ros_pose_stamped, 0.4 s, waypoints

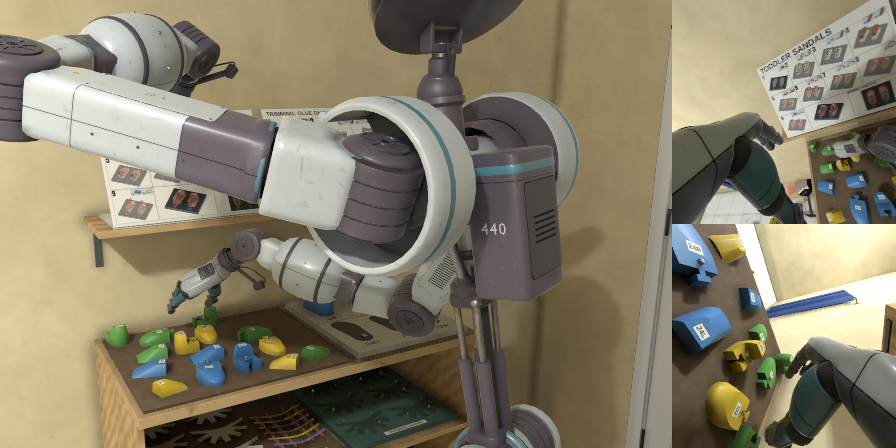R 851 -119 103, 64 -19 -74, 29 96 1, 54, tips 22 7 153, 22 109 155, 9 54 93. L 648 67 520, 0 0 -100, -100 0 0, 119, tips 22 14 152, 30 -130 154, 6 -130 154. Camera -485 877 688, 63 -75 -22, -77 -64 0
right_pose: {position: {x: 0.8511, y: -0.1187, z: 0.1027}, orientation: {x: 0.140, y: 0.923, z: -0.050, w: 0.355}}
right_gripper: {position: 0.0540}
right_thumb: {thumb_x: 0.0216, thumb_y: 0.0072, thumb_z: 0.1533}
right_index: {index_x: 0.0215, index_y: 0.1088, index_z: 0.1547}
right_middle: {middle_x: 0.0088, middle_y: 0.0543, middle_z: 0.0927}
left_pose: {position: {x: 0.6483, y: 0.0667, z: 0.5199}, orientation: {x: -0.707, y: 0.707, z: 0.001, w: 0.000}}
left_gripper: {position: 0.1190}
left_thumb: {thumb_x: 0.0215, thumb_y: 0.0136, thumb_z: 0.1519}
left_index: {index_x: 0.0299, index_y: -0.1296, index_z: 0.1536}
left_middle: {middle_x: 0.0058, middle_y: -0.1302, middle_z: 0.1545}

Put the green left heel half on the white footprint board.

right_pose: {position: {x: 0.9084, y: 0.0335, z: 0.1009}, orientation: {x: 0.127, y: 0.925, z: -0.044, w: 0.355}}
right_gripper: {position: 0.0542}
right_thumb: {thumb_x: 0.0217, thumb_y: 0.0073, thumb_z: 0.1533}
right_index: {index_x: 0.0215, index_y: 0.1090, index_z: 0.1547}
right_middle: {middle_x: 0.0088, middle_y: 0.0538, middle_z: 0.0929}
left_pose: {position: {x: 0.6484, y: 0.0668, z: 0.5199}, orientation: {x: -0.707, y: 0.707, z: 0.000, w: 0.000}}
